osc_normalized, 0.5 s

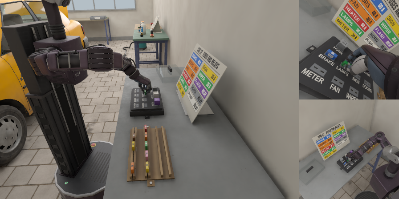R 454 82 59, 2 2 -100, 96 27 2, 2, tips 12 32 103, 20 46 106, 5 47 104, -9 36 47, -18 35 43. Base. Camera 698 -754 526, -22 83 -51, 97 24 -2

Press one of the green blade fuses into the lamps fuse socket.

[0.006, 0.005, 0.067, 0.000, 0.000, 0.000, 1.00, -0.038, -0.171, 0.150, 0.028, 0.112, 0.075, 0.008, 0.092, 0.072, 0.000, 0.000, 0.000, 0.000, 0.000, 0.000, 0.000, 0.000, 0.000]
